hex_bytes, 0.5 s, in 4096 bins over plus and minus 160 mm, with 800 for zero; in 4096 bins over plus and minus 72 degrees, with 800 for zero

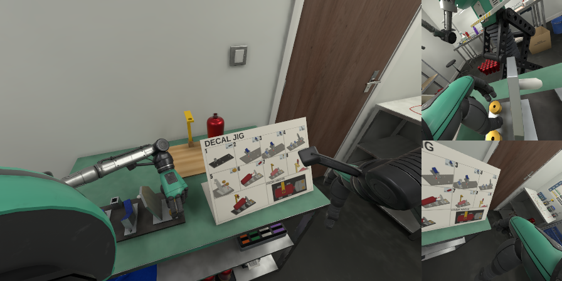R 265 347 225, 0 100 0, 50 0 87, 96, tips 15 -12 123, 21 106 124, 4 106 125, -13 107 122, -28 104 102. L -144 538 322, 0 97 -25, -59 20 78, 40, tips 15 -17 125, 24 -73 126, 6 -72 125, -10 -41 59, -22 -41 53. Base. Head 30 34. Camera 583, -1 60 80, 100 2 0

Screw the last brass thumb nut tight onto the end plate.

80080080080080080000080080080080080080080080080080080080080080080079362C8568088067F69BC7FF7D880080280F7FD80182580780281184380780D83B800800800800800
